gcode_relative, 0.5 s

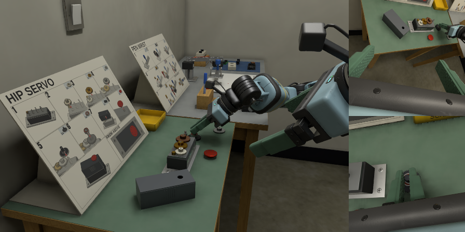R 598 -287 37, 74 2 -68, 3 -100 0, 10. L 432 164 266, 53 -54 -65, -50 -82 27, 110. Base. Camera 520 582 447, 15 -91 -38, -99 -17 0

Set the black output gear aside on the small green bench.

T1 G91 G1 X-0.3 Y-0.4 Z-3.2 A-0.1 B0.2 C0.0 S28.5
